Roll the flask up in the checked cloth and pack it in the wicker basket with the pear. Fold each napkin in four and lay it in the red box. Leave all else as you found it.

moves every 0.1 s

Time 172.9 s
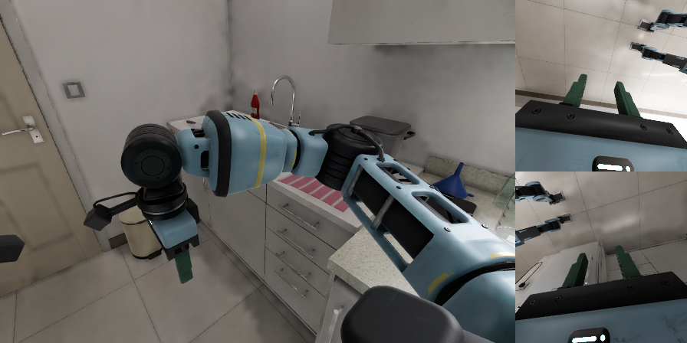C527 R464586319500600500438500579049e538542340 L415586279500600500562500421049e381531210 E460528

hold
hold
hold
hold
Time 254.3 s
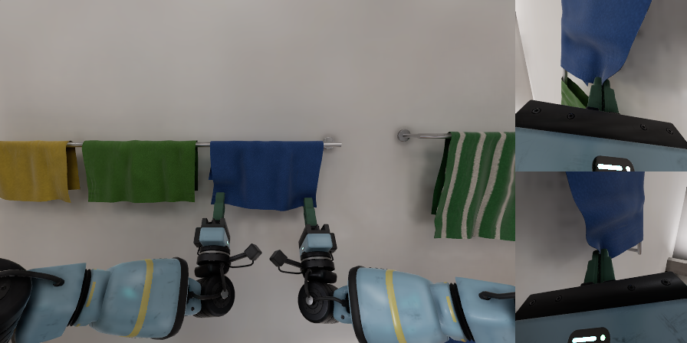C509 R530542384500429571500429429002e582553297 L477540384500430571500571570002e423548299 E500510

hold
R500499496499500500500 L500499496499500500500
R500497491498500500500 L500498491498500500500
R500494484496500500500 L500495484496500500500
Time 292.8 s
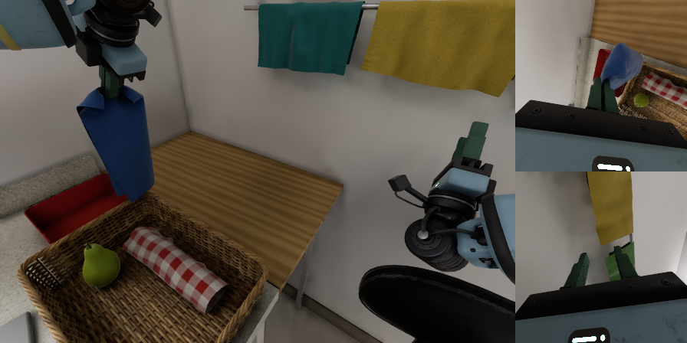C534 R597545343545438564464421450045e612528266 L425534363450579536564562455003e399505290 E510535

L466503492
L466505492
L465505492
L465506491
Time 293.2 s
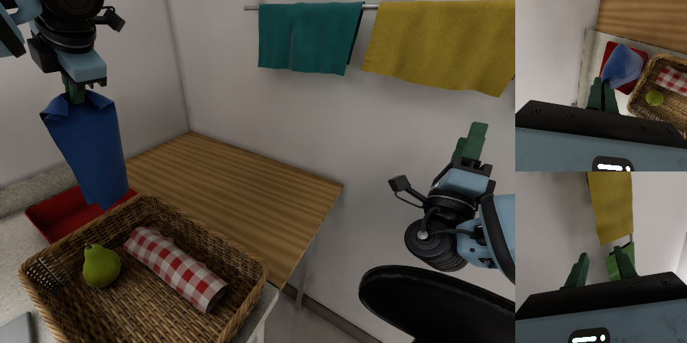C534 R597545343545438564464421450045e612528266 L412536360450579536564562454003e386509284 E510535

L466508491
L468509491
L476508494
L486505496
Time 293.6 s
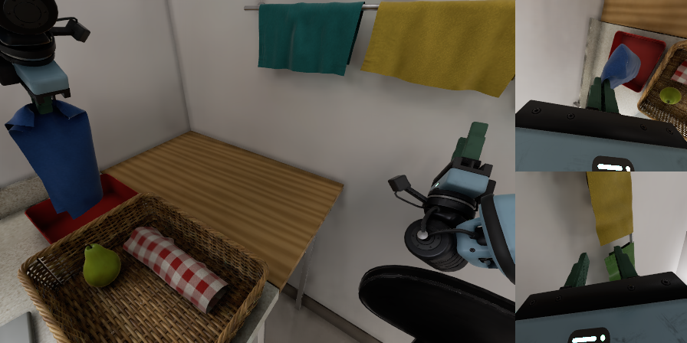C534 R597545343545438564464421450045e612528267 L396539356450579536564562454003e377515278 E510535

L494502498
hold
hold
hold
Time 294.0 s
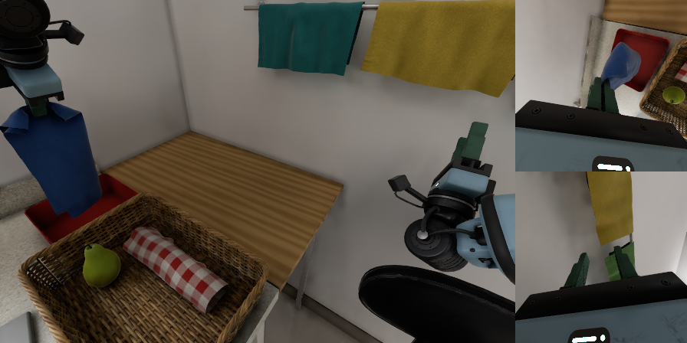C534 R597545343545438564464421450045e612528266 L395540356450579535564562454003e375516278 E510535

hold
hold
hold
hold
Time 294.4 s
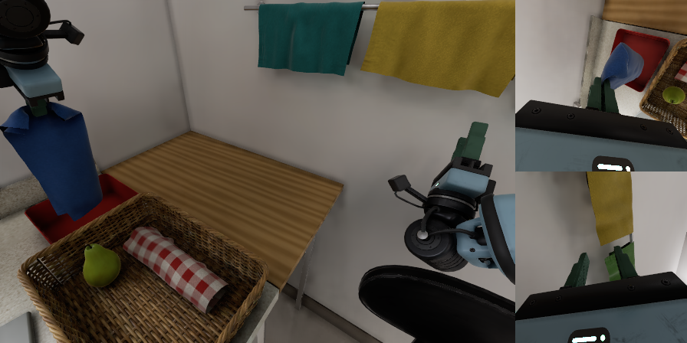C534 R597545343545438564464421450045e612528266 L395540356450579535564562454003e375516278 E510535

hold
hold
hold
hold
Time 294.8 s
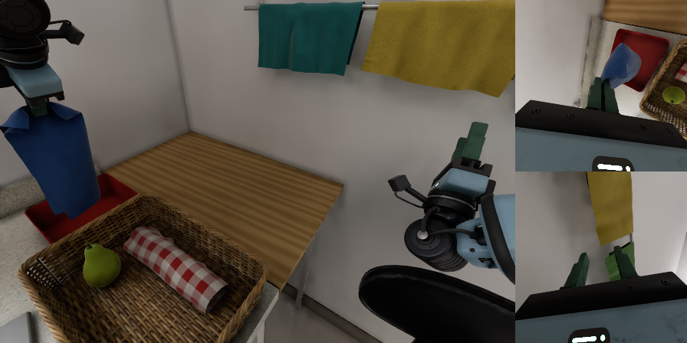C534 R597545343545438564464421450045e612528266 L395540356450579535564562454003e375516278 E510535

hold
hold
hold
hold
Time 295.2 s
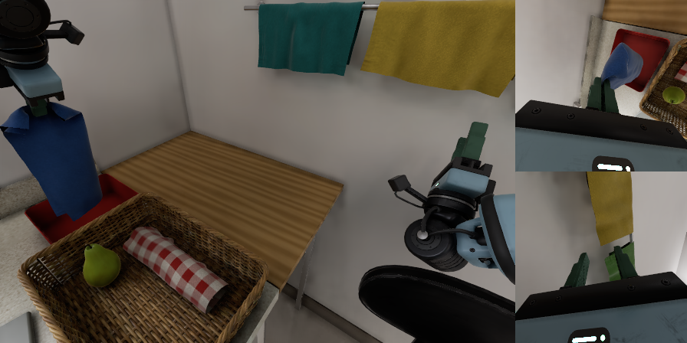C534 R597545343545438564464421450045e612528266 L395540356450579535564562454003e375516278 E510535

hold
hold
hold
hold
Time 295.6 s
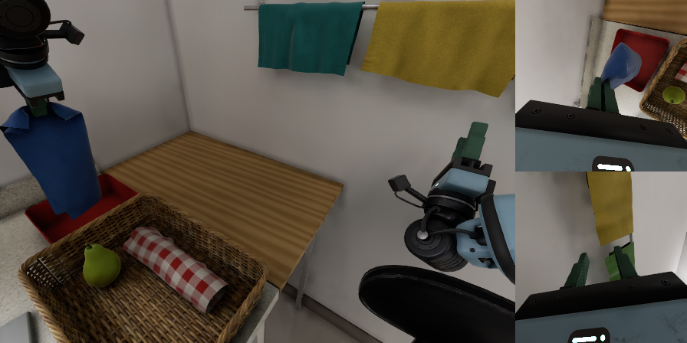C534 R597545343545438564464421450045e612528266 L395540356450579535564562454003e375516278 E510535

hold
hold
hold
hold
L502503499
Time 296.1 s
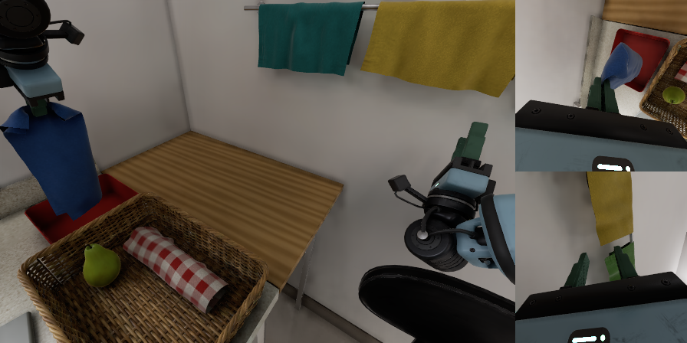C534 R597545343545438564464421450045e612528266 L395540356450579535564562454003e375516278 E510535

L504507498
L507513498
L509519497
L508522498
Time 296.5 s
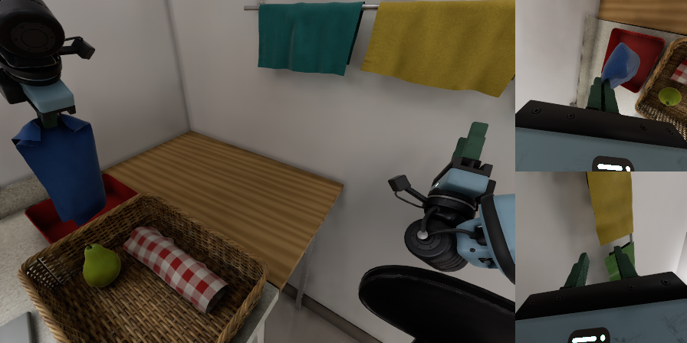C534 R597545343545438564464421450045e612528267 L398545355449579535564562455003e375517278 E510535

L505523499
L502524500
L500524501e497506500
L498524502e497505499
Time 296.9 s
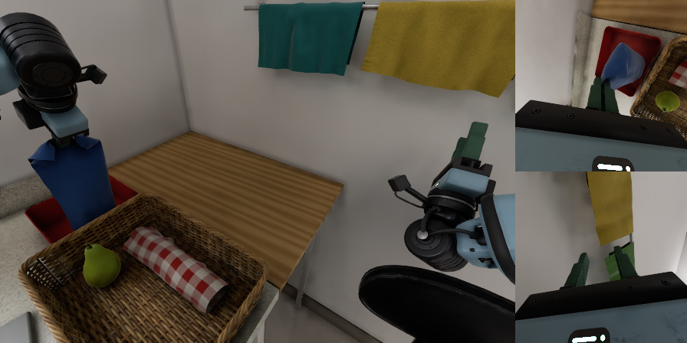C534 R597545344545438564464421450045e612528266 L399557355449579535564562454003e374521279 E510535

L496523503
L494522505
L491519507
L488519508
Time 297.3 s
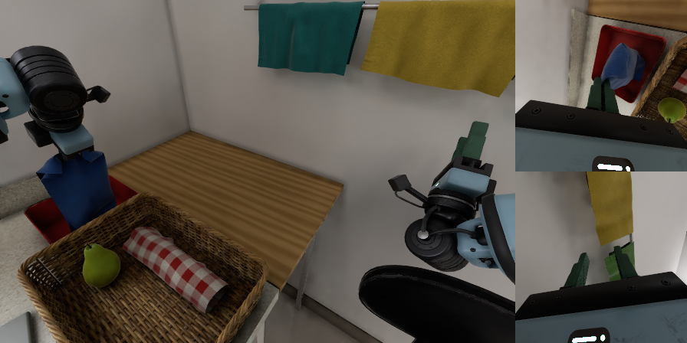C534 R597545343545438564464421450045e612528266 L395566357450579535564562454003e372524279 E510535

L486518509
L485518511
L484517511
L485517511
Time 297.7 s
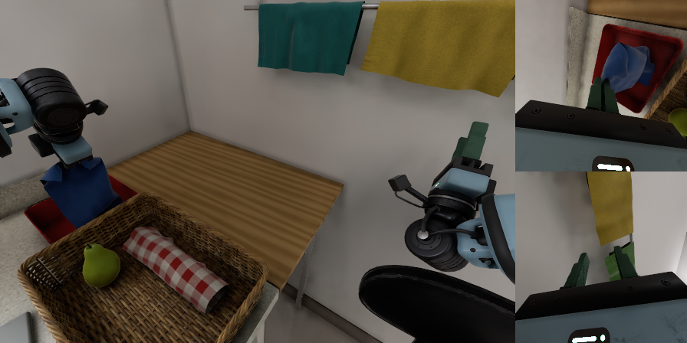C534 R597545343545438564464421450045e612528266 L389574361450579535564562454003e371528279 E510535

L486518510
L486518509
L487518509e500505502
L487518509500500499500e500505502
